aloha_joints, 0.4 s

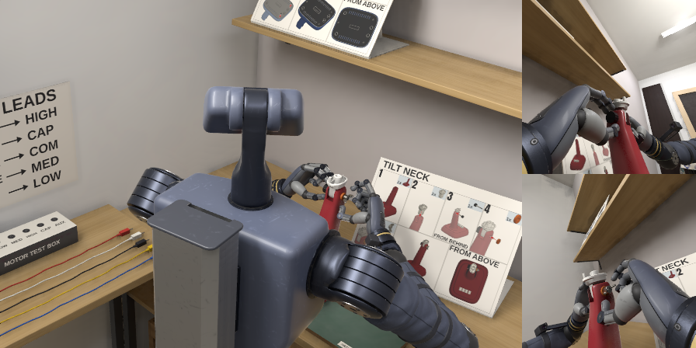R joints 40 26 -61 85 37 27 60, 586 52 243, 17 98 -3, 68 -10 72, 26, tips 17 18 107, 16 75 107, 6 43 74, -10 40 66, -21 39 59. L joints 42 7 3 44 128 -95 -66, 593 112 245, -19 -98 -1, -35 7 -93, 29, tips 16 -25 123, 24 -68 125, 6 -68 125, -10 -43 56, -22 -42 51. Torso joints 654. Base. Camera -828 -551 1110, 75 46 -47, 54 -84 5
[0.726, 0.130, 0.045, 0.774, 2.226, -1.653, -1.145, 0.30, 0.016, -0.025, 0.123, 0.024, -0.068, 0.125, 0.006, -0.068, 0.125, -0.010, -0.043, 0.056, -0.022, -0.042, 0.051, 0.704, 0.450, -1.064, 1.481, 0.646, 0.466, 1.044, 0.27, 0.017, 0.018, 0.107, 0.016, 0.075, 0.107, 0.006, 0.043, 0.074, -0.010, 0.040, 0.066, -0.021, 0.039, 0.059, 0.654, 0.000, 0.000, 0.000]

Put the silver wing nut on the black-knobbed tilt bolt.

[0.512, 0.260, -0.075, 1.230, 2.126, -1.186, -0.422, 0.30, 0.016, -0.025, 0.124, 0.024, -0.068, 0.125, 0.006, -0.069, 0.125, -0.010, -0.041, 0.059, -0.021, -0.040, 0.054, 0.863, 0.355, -1.165, 1.111, 0.289, 1.026, 0.857, 0.28, 0.016, 0.018, 0.107, 0.016, 0.075, 0.107, 0.007, 0.043, 0.073, -0.010, 0.040, 0.066, -0.021, 0.039, 0.059, 0.655, 0.000, 0.000, 0.000]
